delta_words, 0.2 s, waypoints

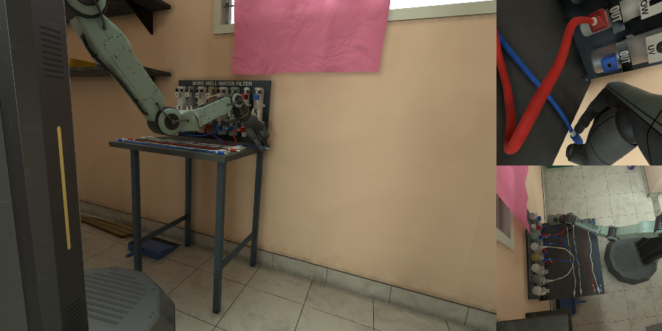R 78 160 1275, 50 84 -20, 36 0 93, 10, tips 20 36 148, 21 76 150, 8 53 90, -13 48 80. Base. Camera 887, 1 20 98, 100 -5 0

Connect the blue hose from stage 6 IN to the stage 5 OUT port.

R left 4 up 1 away 1 ccw 5 tipright 1 open 1t500500500i500500500m500500500r500500500 B500500500
